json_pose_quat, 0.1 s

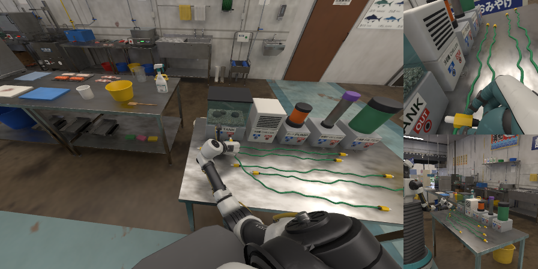R 498 -421 80, 64 -45 -63, -58 -82 -1, 6, tips 13 31 124, 17 59 126, 6 45 62, -10 43 56, -22 42 50. Base. Head -24 42. Camera 82 -37 659, 66 -30 -69, -41 -91 1
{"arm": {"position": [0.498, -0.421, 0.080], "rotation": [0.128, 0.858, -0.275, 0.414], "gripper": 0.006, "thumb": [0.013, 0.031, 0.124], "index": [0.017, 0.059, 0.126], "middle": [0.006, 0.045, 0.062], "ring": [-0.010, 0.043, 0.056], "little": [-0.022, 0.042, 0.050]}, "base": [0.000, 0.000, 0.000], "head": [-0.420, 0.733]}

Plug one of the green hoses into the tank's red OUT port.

{"arm": {"position": [0.519, -0.433, 0.058], "rotation": [0.118, 0.876, -0.302, 0.356], "gripper": 0.000, "thumb": [0.017, 0.044, 0.121], "index": [0.018, 0.047, 0.122], "ring": [-0.010, 0.044, 0.056]}, "head": [-0.418, 0.733]}
